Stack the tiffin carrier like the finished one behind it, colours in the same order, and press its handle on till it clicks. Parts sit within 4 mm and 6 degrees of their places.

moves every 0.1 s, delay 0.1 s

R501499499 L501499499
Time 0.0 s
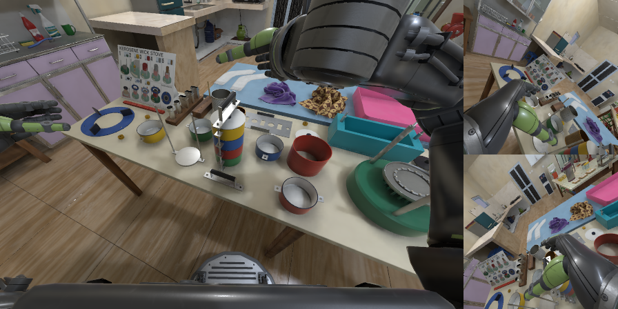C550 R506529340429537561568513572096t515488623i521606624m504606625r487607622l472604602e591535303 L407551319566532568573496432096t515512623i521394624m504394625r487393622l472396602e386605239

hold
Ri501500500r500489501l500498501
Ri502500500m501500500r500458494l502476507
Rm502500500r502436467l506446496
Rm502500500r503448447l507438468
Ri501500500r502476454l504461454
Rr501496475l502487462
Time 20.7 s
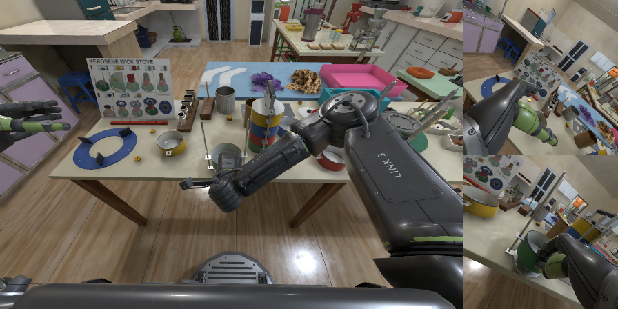C550 R495620332498593536506464593000t515544623i524555625m506555625r490543556l478542551e558550314 L407551319566532568573496432096t515512623i521394624m504394625r487393622l472396602e386605239

R501508499
R501503500
hold
hold
Rt506534481i495480490m499479487
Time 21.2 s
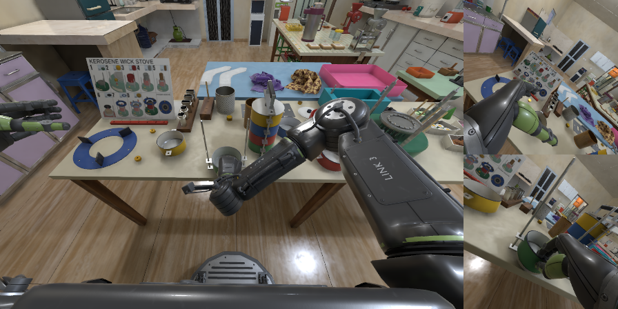C550 R495624332498593537506464593000t515544623i524555625m506555625r490543556l478542551e557553314 L407551319566532568573496432096t515512623i521394624m504394625r487393622l472396602e386605239

R501500499t502512495i499493497m500492496
Rt500499500i499501500m500501500
Rt500497500i499504500m500503500
Rt500496500i499505500m499505500
R501500499t500483499i501514499m499514499r500498504l501498504
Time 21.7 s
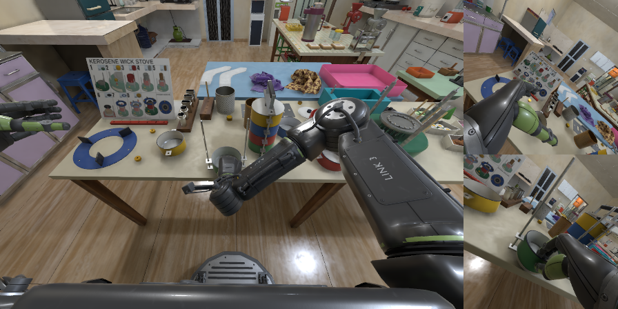C550 R495624332498593537506464593001t515541624i524557626m506557626r490543556l478542551e557553314 L407551319566532568573496432096t515512623i521394624m504394625r487393622l472396602e386605239

Rt500484500i500514500m500514500r500499504l500499503
Rt500489500i500507500m500507500r500498507l501498506
Ri499500501m501499501
Rt500500501i500497500m500497500r500500504l500500503
Ri500498500r500500502l500500502
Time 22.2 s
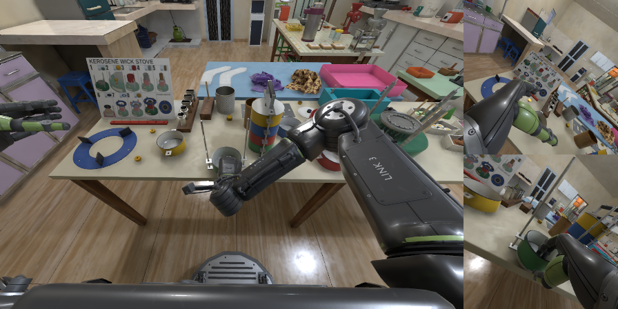C550 R495625332498593536506464593029t515526624i524569625m506569625r490541562l479539556e557553314 L407551319566532568573496432096t515512623i521394624m504394625r487393622l472396602e386605239

Rr500500502l500500502
hold
Rr500500502
Rl501500501
R501497499t500496500i500504500m500504500
R501487499r500499500
R501474499
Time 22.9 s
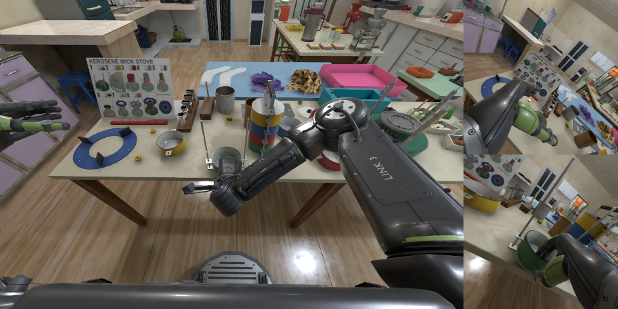C550 R495624332498593536506464593030t515524625i524569625m506569625r490541566l479539560e557553314 L407551319566532568573496432096t515512623i521394624m504394625r487393622l472396602e386605239

R501465500e504476498
R501460499e505470497
R500452499
R501446499
R502444499e511466492
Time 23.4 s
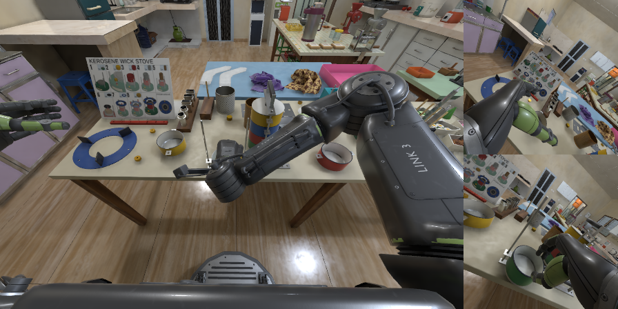C550 R495602332498593537506464593035t515522625i524571625m506571625r490540566l479539560e561540313 L407551319566532568573496432096t515512623i521394624m504394625r487393622l472396602e386604240

R502444499e511465490
R504444499500499499500e513468488
R508445500e517471486
R515446501500500500500e523473484
R523449501e529477482
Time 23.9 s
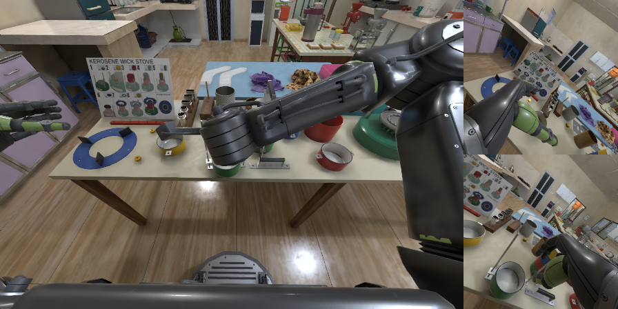C550 R497572332499593536505464593035t515522625i524571625m506571625r490540566l479539560e569523307 L407551319566532568573496432096t515512623i521394624m504394625r487393622l472396602e386605239

R532455501
R539461502
R546470503
R551477503499500499500
R554486503e550509470
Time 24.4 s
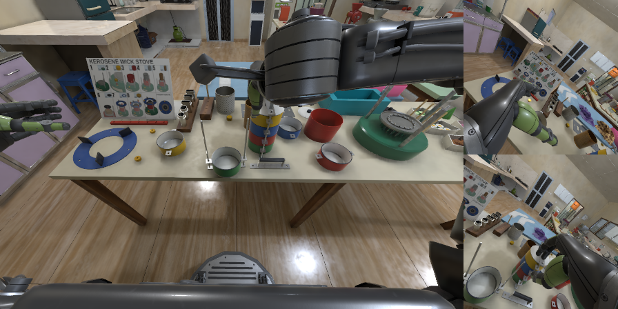C550 R517552334499593536505464593035t515522625i524571625m506571625r490540566l479539560e590516296 L407551319566532568573496432096t515512623i521394624m504394625r487393622l472396602e386605240

R555492504e549514467
R556496504e547521465
R557499503e542525462
R557500503
R556500504500501499500
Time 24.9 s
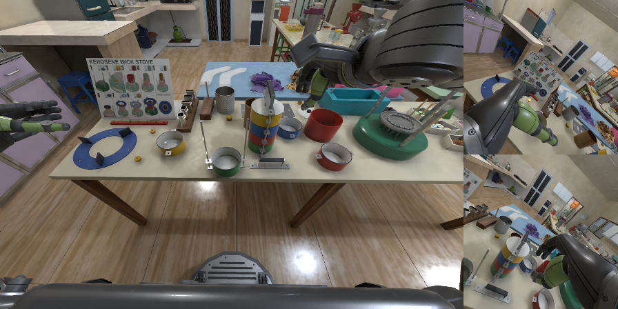C550 R546549336499594535505465594035t515522625i524571625m506571625r490540566l479539560e616525278 L407551319566532568573496432096t515512623i521394624m504394625r487393622l472396602e386605239

R556500504
R556500504
R556501504499500500500
R555503504
R554508504
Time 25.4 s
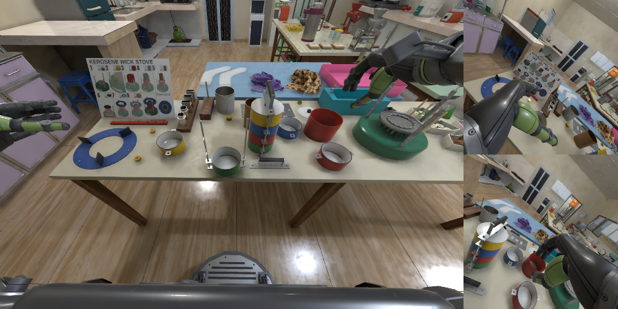C550 R577550338500594534505466594035t515522625i524571625m506571625r490540566l479539560e631540257 L407551319566532568573496432096t515512623i521394624m504394625r487393622l472396602e386605240

R552514504500500499500
R546523504
R539531503500501499500
R531538503
R524542502
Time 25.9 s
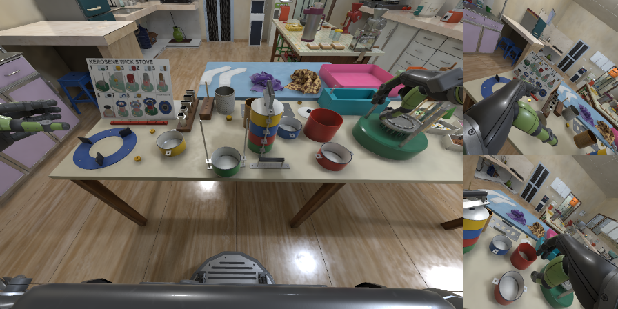C550 R601562340501594534505466594035t515522625i524571625m506571625r490540566l479539560e634550240 L407551319566532568573496432096t515512623i521394624m504394625r487393622l472396602e386605240

R516544501
R509545501
R504545501e500506492 Le500499500
R501545501e499505496
R500545501500500500500e499503499
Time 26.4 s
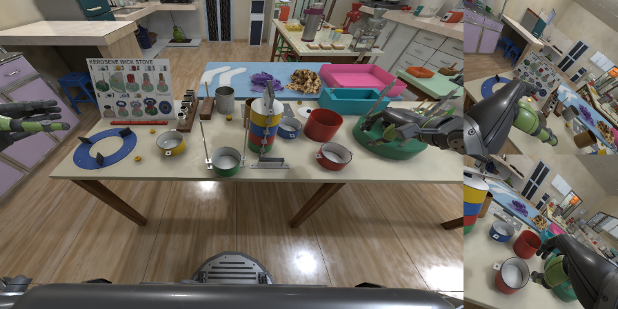C550 R608586340501594534505466594035t515522625i524571625m506571625r490540566l479539560e634555231 L407551319565532568573496432096t515512623i521394624m504394625r487393622l472396602e386605240

R499546501
R499545501
R500544501
R500537501
R500527501
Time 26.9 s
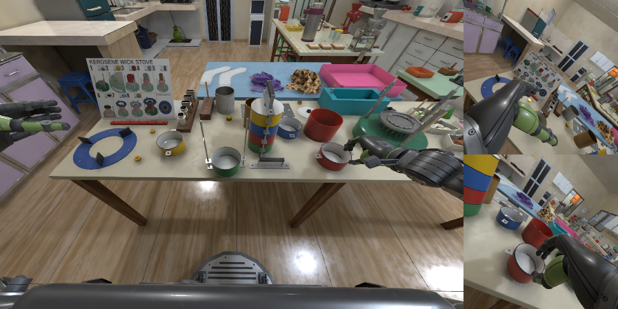C550 R608611340501594533505467594035t515522625i524571625m506571625r490540566l479539560e634555233 L407551319565532568573496432096t515512623i521394624m504394625r487393622l472396602e386605240

R500515500
hold
hold
R500499500
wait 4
R499499501
hold
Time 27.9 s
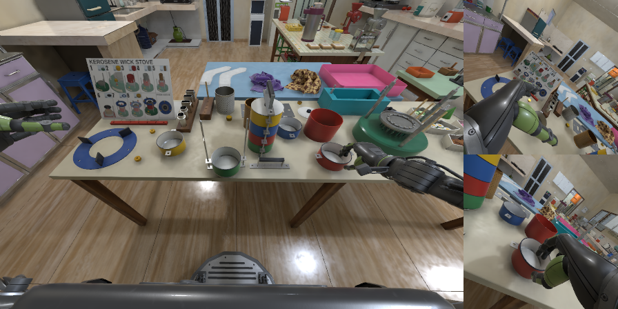C550 R608617340501594533505466594035t515522625i524571625m506571625r490540566l479539560e635555235 L407551319565532568573496432096t515512623i521394624m504394625r487393622l472396602e386605240

R499500501
hold
hold
R501506501t500507500i500495500m500495500
R501512501
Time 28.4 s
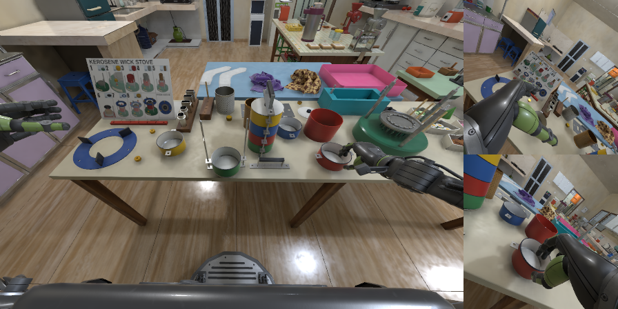C550 R608617340501594534505466594035t515522625i524571625m506571625r490540566l479539560e635555235 L407551319565532568573496432096t515512623i521394624m504394625r487393622l472396602e386605240

R501516501t500507500i500495500m500495500
R501516501t500506500i500495500m500495500
R500515501t500505500i500495500m500495500
R500513500t500505500i500495500m500495500
R500508500t500505500i500495500m501495500
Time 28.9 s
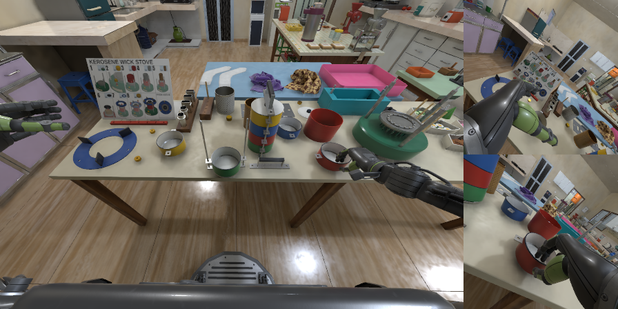C550 R608625341501594534505466594017t515532625i524564625m506564625r490540566l479539560e634555239 L407551319565532568573496432096t515512623i521394624m504394625r487393622l472396602e386605240

Rt500505500i500495500m501495500
Rt500505500i500495500m500495500
Rt500505500i500494500m500495500
Rt500506500i500494500m500495500
Ri500497500m500494500
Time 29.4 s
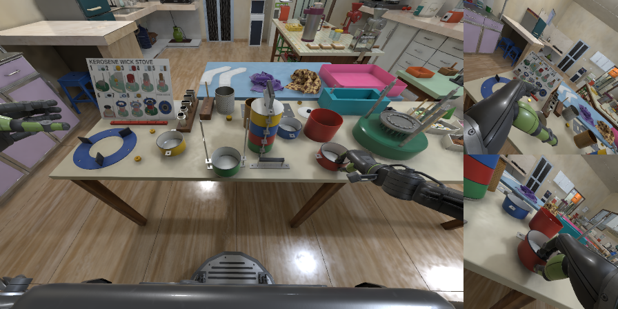C550 R608627341501594533505466594003t515539625i524557626m506556626r490540566l479539560e634555240 L407551319565532568573496432096t515512623i521394624m504394625r487393622l472396602e386605240

Rt501511496i498494498m499495498
Rt504531485i496485493m498487492r500501498l500500498
Rt507546469i494476487m498479485r500500497
Rt509549465i494474485m499476483l501500497
Rr500500497
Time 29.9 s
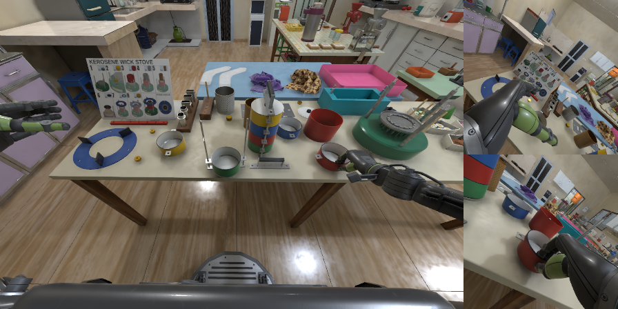C550 R608627341501594533505467594000t514542624i524554626m504554626r490540564l479539558e634555240 L407551319565532568573496432096t515512623i521394624m504394625r487393622l472396602e386605240

Rt509547467m499475483r500500497l501501498
Rl500500498
R499497500m498475483r500500497l500500498
R499492500
R500487500r500501497l500501498
